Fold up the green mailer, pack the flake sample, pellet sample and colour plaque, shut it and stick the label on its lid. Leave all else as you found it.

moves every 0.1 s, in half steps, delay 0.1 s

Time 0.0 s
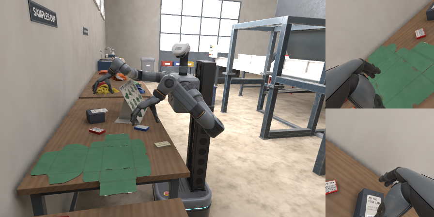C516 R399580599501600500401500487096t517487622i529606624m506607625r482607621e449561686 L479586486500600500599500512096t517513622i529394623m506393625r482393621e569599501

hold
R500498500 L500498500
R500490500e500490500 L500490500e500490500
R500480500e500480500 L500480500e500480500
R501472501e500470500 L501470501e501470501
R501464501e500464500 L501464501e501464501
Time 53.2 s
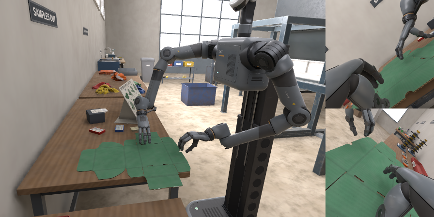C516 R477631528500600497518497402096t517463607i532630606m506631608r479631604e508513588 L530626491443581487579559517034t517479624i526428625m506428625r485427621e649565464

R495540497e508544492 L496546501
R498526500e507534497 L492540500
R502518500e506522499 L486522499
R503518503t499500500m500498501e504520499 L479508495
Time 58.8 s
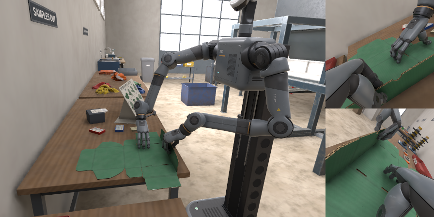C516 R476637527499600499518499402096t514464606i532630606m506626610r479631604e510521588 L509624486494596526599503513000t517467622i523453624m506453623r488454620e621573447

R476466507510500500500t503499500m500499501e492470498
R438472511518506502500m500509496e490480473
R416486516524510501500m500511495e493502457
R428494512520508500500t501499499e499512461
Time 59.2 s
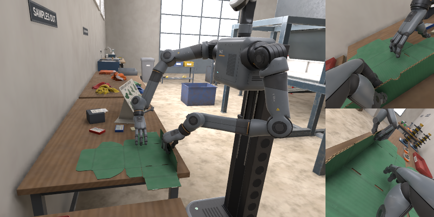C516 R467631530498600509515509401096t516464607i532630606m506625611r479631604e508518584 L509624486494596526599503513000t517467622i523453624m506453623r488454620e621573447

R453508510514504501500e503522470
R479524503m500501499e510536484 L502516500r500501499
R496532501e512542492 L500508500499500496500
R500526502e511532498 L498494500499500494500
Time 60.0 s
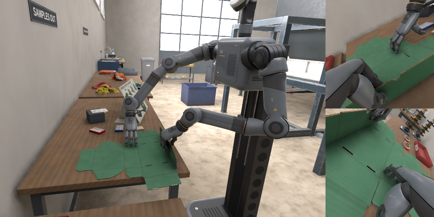C516 R459635532498599514512515402096t517463606i532630606m506632605r479631604e511527580 L507618485504596527599492513000t517467622i523453624m506453623r488454620e614573445

L439440490508502463500
Rm500499504 L433446489508502463500
L428452490508502463500
L424460491508500463500
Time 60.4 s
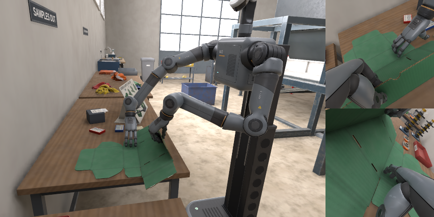C516 R459635532498599514512514402096t517463606i532630606m506632606r479631604e511527581 L495605482533588533591461511000t517467622i523453624m506453623r488454620e583570444

R502516500508500500500 L418468490508500463500
Rm500499503 L414480489508502465500
L428488492507502471500
R504518499m500498503 L457494499
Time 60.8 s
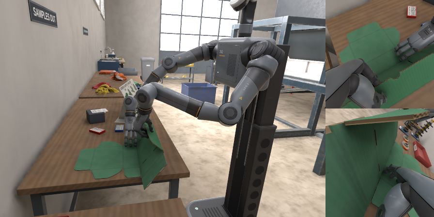C516 R458635531497599514511514402096t517463606i532630606m506632607r479631604e510527581 L480598479556574538577437508000t517467622i523453624m506454623r488455620e558557448

L493502505499500504500i499513494m500501499
L534510512496498520500
L560516517495498532500e602564474
L569524520494500538500
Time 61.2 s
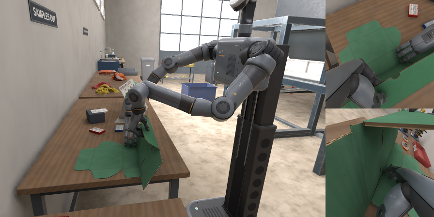C516 R458635531497599513511513402096t517463606i532630606m506631607r479631604e511527581 L483598479552577537580441510000t517467622i524452624m506453623r488454620e568563445

R504514501 L569532520494500538500
R503508505507500497500m500499502 L565540519494500538500
R499496512502502498500 L560546517494500538500
R494474519498506500500 L556552515492500537500
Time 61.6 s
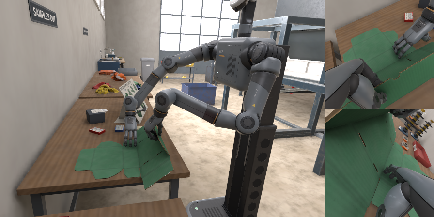C516 R458635532498599513511513401096t517463606i532630606m506632608r479631604e510527582 L496605482532589533592463512000t517466622i524452624m506452623r488454620e588571443

R492458519492510498500t500504503i499495505m500493505r501495504 L555556512492500535500i499514493r500503498
R499460512490514500500t500507507i499490509m500493505r501490509 L549558511495500534500
R505470503492520500500t500510509i499489509m500493505r501492506 L539558509495500532500
R507476497494528501500t500504504i499493505m500494504r501495504 L525550506495500523500
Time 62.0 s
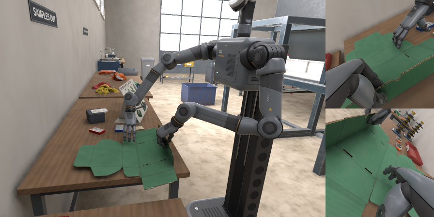C516 R458627535499600507502507400096t517468611i531624612m506625613r480624610e510519592 L507619485503596527599493513000t517466622i524452624m506452623r487454620e616573444

R511482496494534501500t500504503i500498501m500499500r500497502 L514538503497500514500
R513484497494536501500t500505503i500496502m500498501 L504526501
R513484497494538501500t500502501i500499500m500499501 L504522501
R511488496496538501500t500501500i500498501m500498501 L502522498
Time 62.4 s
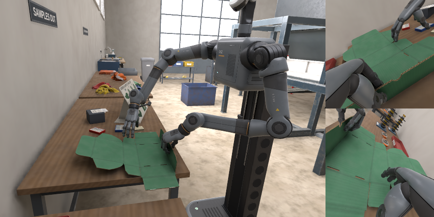C516 R461623534500600502476502403096t517475616i530618616m506621615r481620613e512514601 L509624486494597525599503513000t517467622i523453624m506452622r487454619e621573446

R507490495496536499500t500496498i500501500m500499501r500499501 L502522498t503478492i499512494m500504498r500501500
R501490494498534500500t500504501i499495504m500494504r501494504
R497488493500532498500t500510504i499490507m500489507r501488507 L500522500
R495486493503532497500t500510504i499488507m500488507r501488507
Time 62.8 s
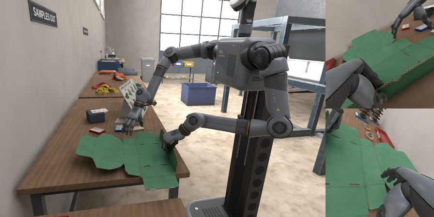C516 R462620533500600500453500412096t517475616i530617617m506619617r481619614e514513606 L509624486493596526599503513000t517467622i523453623m506453622r487454620e621573446

R494488492503530495500t500509505i499486506m500488505r501488504
R490488492504530491500t500506503i499486503m500489502r501489502
R490490492507530489500t500502501m500489501r501489501
R486490491507530487500t500505502i499491500m500488500r501488500
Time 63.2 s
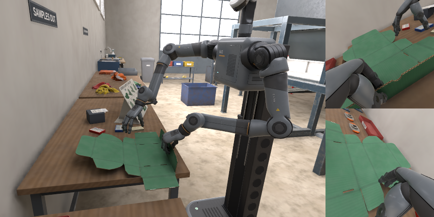C516 R462617532505600502433505426096t517486621i529601625m506604624r482603621e512507603 L509624486494596526599503513000t517467622i523453623m506453622r487454620e621573446

R483492492508532483500t500510502i500496500m500495500r500495500
R481492492510532482500i500496500m500495500r500496500
R481492494512528482500t500508501m500497500r500498500
R480494496509520486500t500505500e492454408
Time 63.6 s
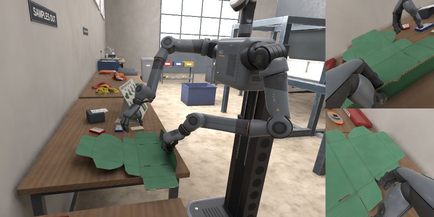C516 R459615531517598505418517445082t517495624i528592625m506594625r483593621e507496588 L509624486494596525599503513000t517467622i523453623m506453622r487454620e621573446

R480494496508516490500t499504500e498472428
R484498497508514490500t499504500e500486445
R486498497507514487500t500505501i500497500m500498500e501494451
R485498495507516485500t500499500i500500499m500499500e498512481
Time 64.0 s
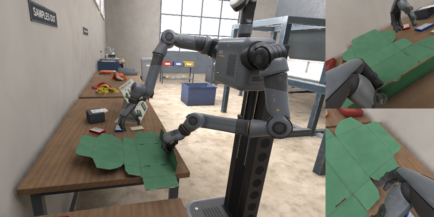C516 R456613530528596508413529460073t517501624i528591625m506591625r483591621e506489570 L509624486494596526599503513000t517467622i523453623m506453622r487454620e621573446

R483500492510518482500t500502500i500499500m500499500e497532514
R479500493513520480500t500508500i500496500m500498500e493552521
R472498496513524476500t500499499i500501500m500501500
R476498497511520480500t500498499
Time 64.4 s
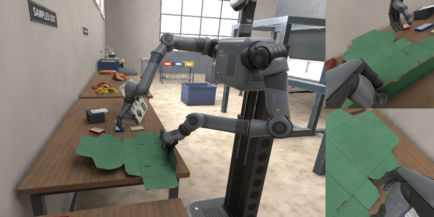C516 R453612529540591510413541473069t517504624i527589625m506590625r483591621e505495572 L509624486494596526599503513000t517467622i523453623m506453622r487454620e621573446

hold
hold
R498502502500500500500
hold
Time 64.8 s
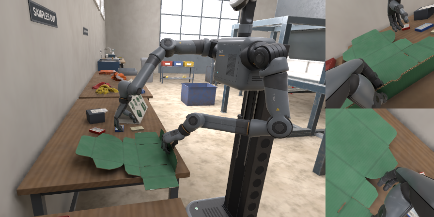C516 R451611528549587510415550482072t517503623i528591624m506591625r483591621e505501570 L509624486494596526599503513000t517467622i523453623m506453622r487454620e621573446

hold
R485536503 L500522498
R478568505 L500524498
R485576505500502500500
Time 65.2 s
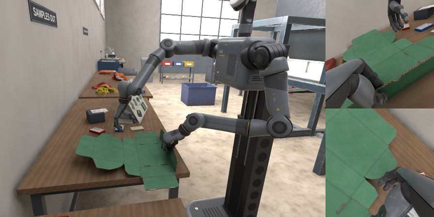C516 R450616529549587510415550482072t517502623i528591624m506591625r483591621e506509568 L509624486493596526599503513000t517467622i523453623m506453622r487454620e621573446

R491562502 L498524500
R498546502 L496524499
R502532500 L495522497
R508518502 L495522497
